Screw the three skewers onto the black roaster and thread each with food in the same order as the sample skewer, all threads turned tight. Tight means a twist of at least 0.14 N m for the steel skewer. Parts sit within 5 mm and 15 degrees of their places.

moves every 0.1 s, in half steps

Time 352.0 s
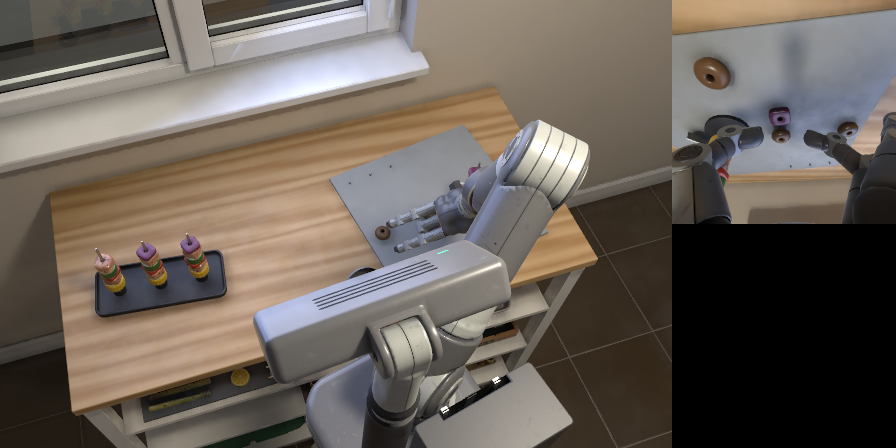C557 R563843470482593532406493467048t500463658i530624657m500535660r470625657e574693398

R500500500
hold
hold
hold
R498520508
R496540515e524534527
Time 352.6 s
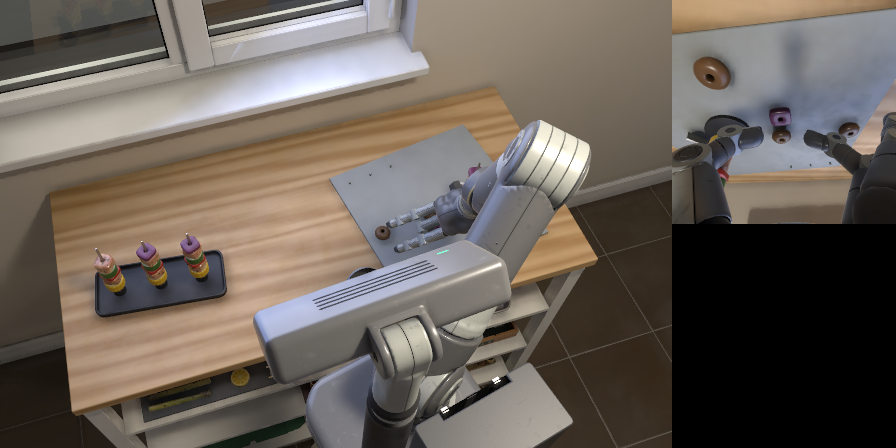C557 R563844470482593532406493467048t500463658i530624657m500535660r470625657e575694400

R495550519e529542531
R495546517t500504500m500496500e527540530
R495534511t500505500m500495500e518530524
R498520508e511518513
R498510501t500504500m500495500e507510506
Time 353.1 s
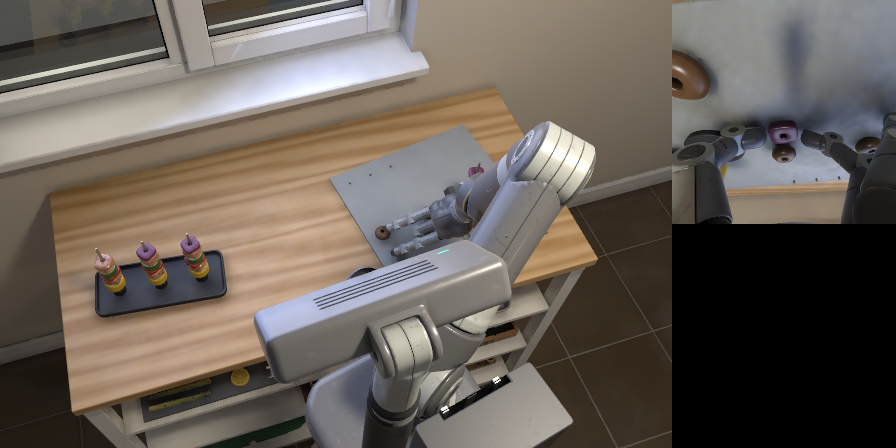C557 R562854474482593532406493467040t500467657i530624657m500530660r470625657e580703406

R496508499t500505501m500495500e505506504
Rm500495500e504506501
Rm500495500
Rt500498501m500499500
Rt500499500i500498502m500497498r500498502
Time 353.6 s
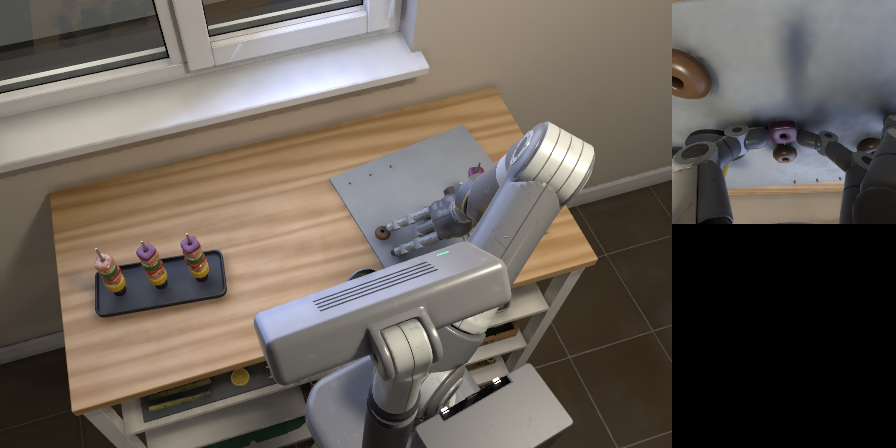C557 R562855474483593532406494467032t500470657i530624657m500526660r470625657e580703407

Rt500502499i500493506m500494497r500494505
R496504499i500493506m500494497r500493506
Rt500505500i500492506m500493498r500492506
R500500500i500492506r500492506e509502498
Ri500492506r500492506e509500496
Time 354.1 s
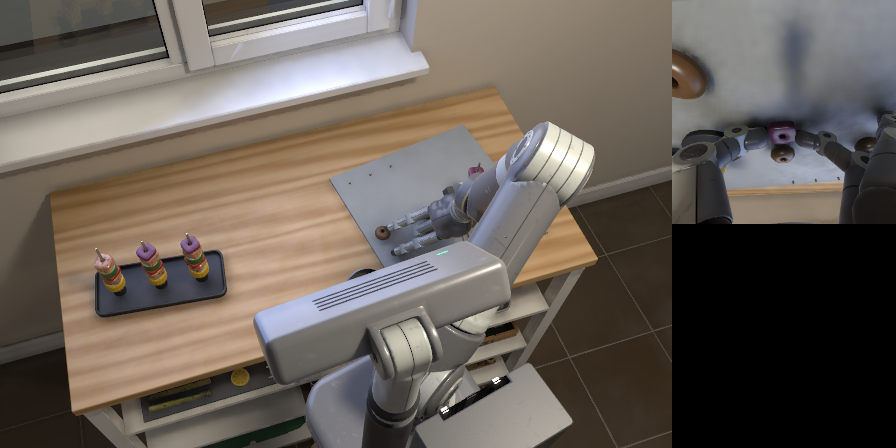C557 R561855474482593532406493467030t500470657i530619661m500524659r470615665e580703407

R502496501t500503500i500492506m500496499r500492505
R501492498r500494504
R501482496i500492506r500497502
R502472494t500504499i500492505m500494498r500497501
R500466494i500493505m500493498r500497501
